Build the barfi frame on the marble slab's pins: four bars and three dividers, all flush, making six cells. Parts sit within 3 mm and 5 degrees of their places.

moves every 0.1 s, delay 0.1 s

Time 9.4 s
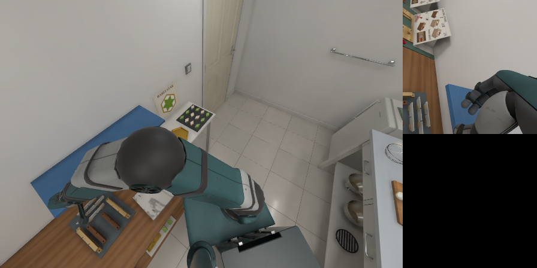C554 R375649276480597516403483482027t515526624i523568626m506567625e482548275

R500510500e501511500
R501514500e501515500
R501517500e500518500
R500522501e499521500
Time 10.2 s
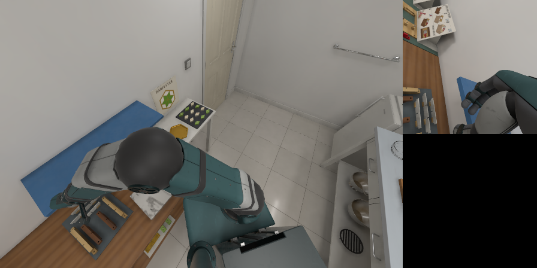C554 R375651276480597516403483482027t515526624i523568626m506567625e482548275

R501521500e500521500
R500520500e501521500
R500520500e501521500
R500521500e500522500
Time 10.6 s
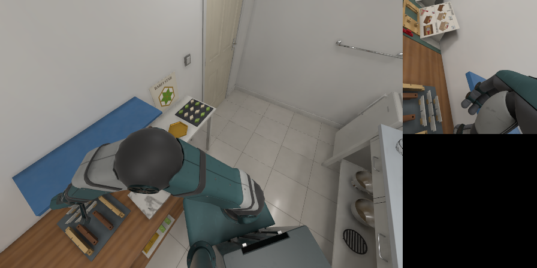C554 R375651276480597516403483482027t515526624i523568626m506567625e481548275

R501522500e499522500
R500521500e500521500
R500520500e500521500
R500521500e500521500
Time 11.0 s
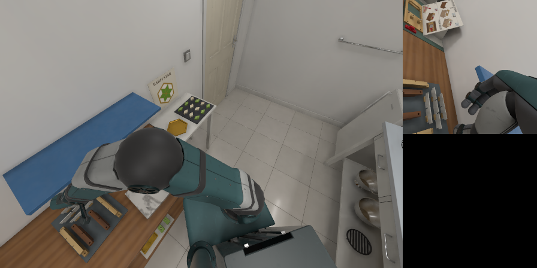C554 R375651276480597516403483482027t515526624i523568626m506567625e481548275

R501521500e500521500
R501522500e500521500
R500520500e500521500
R500519500e500521500
